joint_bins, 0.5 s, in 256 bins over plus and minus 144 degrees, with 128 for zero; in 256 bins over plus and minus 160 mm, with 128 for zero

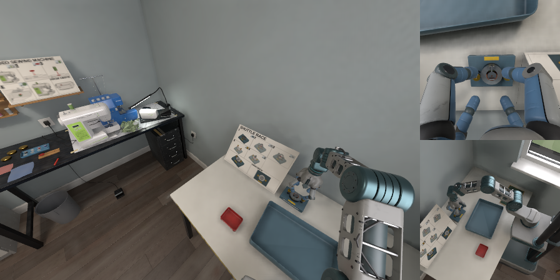R joints 5 -24 45 78 0 57 -21, 669 139 862, -1 0 -100, 77 64 -1, 68, tips 0 -44 157, 43 0 157, 0 43 157, -43 0 157. Torso joints 581. Base. Camera 4 221 1565, 58 53 -62, 67 -74 0

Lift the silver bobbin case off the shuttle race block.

128 128 130 128 128 126 128 107 128 128 128 128 128 128 128 128 128 128 128 128 128 128 128 128
